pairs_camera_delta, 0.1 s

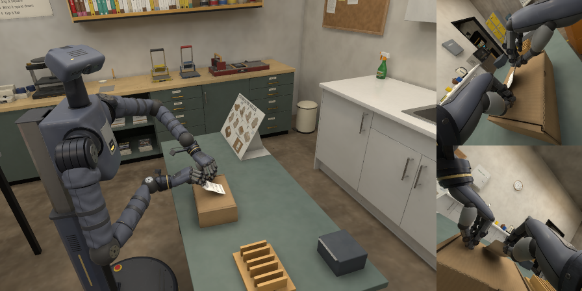R -69 154 1240, 82 41 40, 53 -80 -29, 0, tips 15 39 124, 21 51 125, 4 53 125, -12 50 121, -28 49 109. L -48 160 1334, 29 93 21, -59 0 81, 0, tips 12 -45 122, 21 -49 125, 4 -52 126, -13 -51 122, -27 -53 109. Base. Camera 1664, -6 -88 -47

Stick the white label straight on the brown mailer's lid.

R: position x=-1 y=+9 z=+4 rotation rx=+1.0 ry=+1.0 rz=-4.1 thumb thumb_x=+0 thumb_y=+7 thumb_z=-2 index index_x=+0 index_y=-4 index_z=-2 middle middle_x=+0 middle_y=-2 middle_z=-1 ring ring_x=+0 ring_y=+1 ring_z=+1 little little_x=+0 little_y=+0 little_z=+0 | L: position x=+10 y=-20 z=-4 rotation rx=+0.2 ry=-0.2 rz=+0.3 thumb thumb_x=+3 thumb_y=-1 thumb_z=+0 index index_x=-1 index_y=+3 index_z=-1 middle middle_x=+0 middle_y=+3 middle_z=-2 little little_x=+0 little_y=+0 little_z=+0 | base forward=+0 left=+0 turn_left=+0.0
